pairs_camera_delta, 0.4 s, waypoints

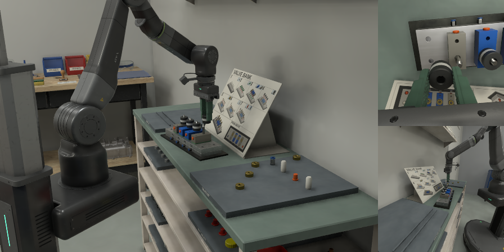R 65 -36 1576, 3 96 27, -46 -23 86, 30. Base. Camera 548, -3 -96 -28

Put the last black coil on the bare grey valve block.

position x=-12 y=+1 z=+30 rotation rx=+0.3 ry=+0.0 rz=+0.1 grip=-30 | base forward=+0 left=+0 turn_left=+0.0
